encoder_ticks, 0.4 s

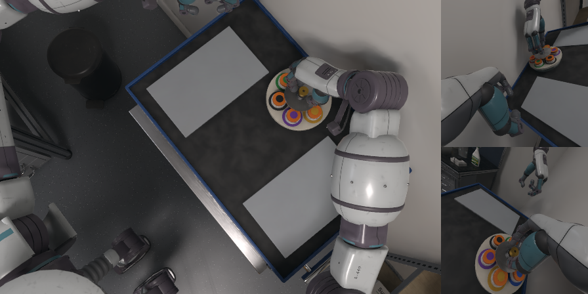R joints 125 18 -71 67 108 -80 -42, 840 73 106, 1 -1 -100, -2 100 -1, 29, tips 22 33 153, 33 82 155, 9 82 154. L joints 145 66 -95 94 104 -68 -7, 773 376 155, 0 0 -100, -82 58 0, 25, tips 24 -27 133, 25 -90 135, 9 -54 93. Torso joints 335. Base. Camera 486 -25 1042, 10 13 -99, 77 -63 0
3465,2257,1235,2813,3272,1136,1573,29,22,33,153,33,82,155,9,82,154,3701,2802,971,3122,3228,1278,1974,25,24,-27,133,25,-90,135,9,-54,93,335,0,0,2048

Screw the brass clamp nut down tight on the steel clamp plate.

3466,2262,1232,2821,3262,1148,1613,16,22,39,153,33,75,155,9,76,154,3701,2802,971,3122,3228,1278,1974,25,24,-26,133,26,-90,135,9,-54,92,335,0,0,2048
